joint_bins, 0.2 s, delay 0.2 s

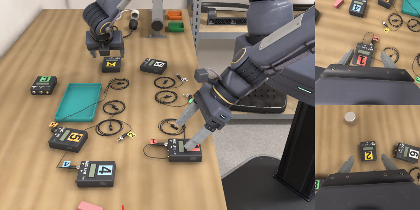R joints 7 56 -29 76 143 -59 127, 452 -508 76, -36 -49 -79, -81 59 0, 84. L joints -4 64 24 109 45 -37 107, 507 -47 59, 56 -30 -78, -47 -88 0, 83. Torso joints 564. Camera 943 403 586, -50 -64 -58, -79 61 0

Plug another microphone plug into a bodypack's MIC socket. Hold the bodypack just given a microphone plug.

130 131 128 127 128 130 129 195 101 155 134 68 180 94 120 83 128
